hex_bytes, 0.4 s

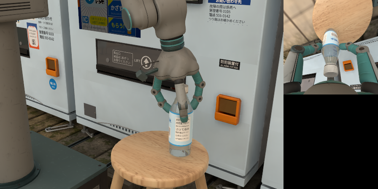R 112 357 854, 18 98 10, -1 -10 99, 58, tips 0 -40 178, 34 21 178, -32 18 178. Camera 553, 0 35 94, 100 0 0

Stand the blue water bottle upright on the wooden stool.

7FA7F884C82D84D800C3D800800800800800800800800800
